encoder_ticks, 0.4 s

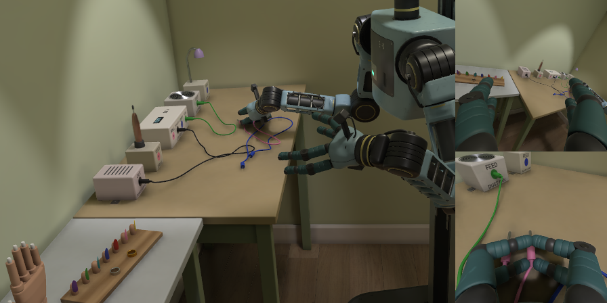R joints -5 18 15 103 -31 -73 153, 436 -563 816, 29 -80 -53, -94 -34 0, 0, tips 19 -5 111, 19 7 111, -19 10 109, -19 -10 109. L joints -9 21 57 122 -71 88 -120, 385 366 1071, 71 -70 -7, -65 -69 32, 112, tips 19 66 131, 19 -66 131, -19 -66 131, -19 66 131. Torso joints 666. Base. Camera 553 1484 1528, -1 -93 -38, -99 5 -11
1988,2257,2214,3225,1694,1220,3790,0,19,-5,111,19,7,111,-19,10,109,-19,-10,109,1941,2284,2691,3433,1238,3050,682,112,19,66,131,19,-66,131,-19,-66,131,-19,66,131,666,0,0,2048

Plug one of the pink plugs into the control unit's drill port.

1990,2260,2219,3244,1701,1204,3775,0,19,1,106,19,-2,104,-19,2,105,-19,-2,105,1941,2284,2691,3433,1238,3050,682,112,19,66,131,19,-66,131,-19,-66,131,-19,66,131,666,0,0,2048
